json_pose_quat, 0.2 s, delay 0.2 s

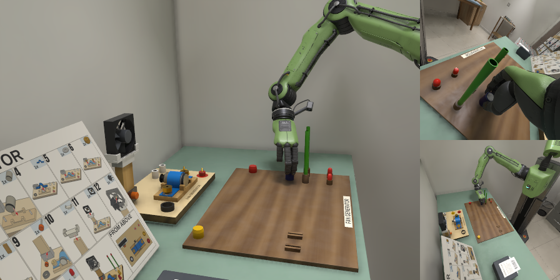R 424 -320 47, -1 0 -100, 18 98 0, 17, tips 15 30 124, 24 62 125, 7 62 125, -10 41 58. Base. Camera 712 716 428, -6 -96 -27, -100 7 -3
{"arm": {"position": [0.424, -0.320, 0.047], "rotation": [0.005, -0.093, -0.996, 0.000], "gripper": 0.017, "thumb": [0.015, 0.030, 0.124], "index": [0.024, 0.062, 0.125], "middle": [0.007, 0.062, 0.125], "ring": [-0.010, 0.041, 0.058]}, "base": [0.000, 0.000, 0.000]}

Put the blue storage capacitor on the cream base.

{"arm": {"position": [0.435, -0.327, 0.083], "rotation": [0.010, -0.016, -1.000, -0.010], "gripper": 0.002, "thumb": [0.018, 0.057, 0.114], "index": [0.021, 0.048, 0.120], "middle": [0.006, 0.049, 0.119], "ring": [-0.010, 0.041, 0.057]}}
